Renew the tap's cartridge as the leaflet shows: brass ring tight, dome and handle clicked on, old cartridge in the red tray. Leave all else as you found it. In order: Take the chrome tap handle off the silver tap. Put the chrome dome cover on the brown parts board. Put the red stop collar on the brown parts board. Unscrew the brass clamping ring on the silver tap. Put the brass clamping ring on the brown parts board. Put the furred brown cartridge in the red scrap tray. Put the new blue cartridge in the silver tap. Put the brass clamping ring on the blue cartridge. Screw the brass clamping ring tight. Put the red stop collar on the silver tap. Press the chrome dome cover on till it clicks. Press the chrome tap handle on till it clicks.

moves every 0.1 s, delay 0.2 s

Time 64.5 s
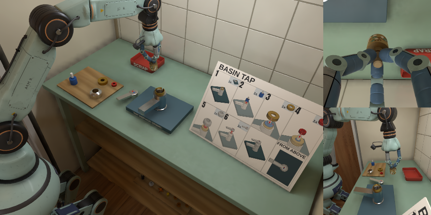C544 R490658494506600508461495592006t500490647i510506647m490506647e419593435

R488512550505499498500t500519489i477486483
R488513549504499497500
R488515549504500497500
R488518549504500498500
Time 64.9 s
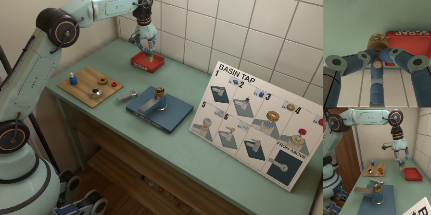C544 R485662516510599513460492591005t500491646i510506646m490506647e420601446

R489522545504500498500
R491523538504500497500
R493521526504499498500
R496519514503499499500
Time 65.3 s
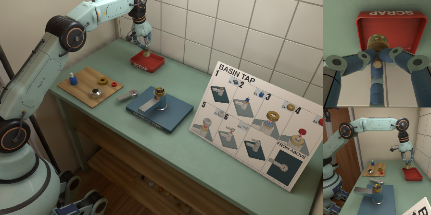C544 R481671536513598518460489591005t500491647i510506646m490506647e420613457

R499511505
Rt500514493i483490489m519488487
R500500500t500513493m519488488
hold
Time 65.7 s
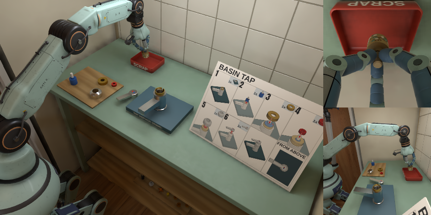C544 R479677542515597521459487590005t500491647i510506646m490506647e420615458

R500501500
R500508500
R500517499
R500523499
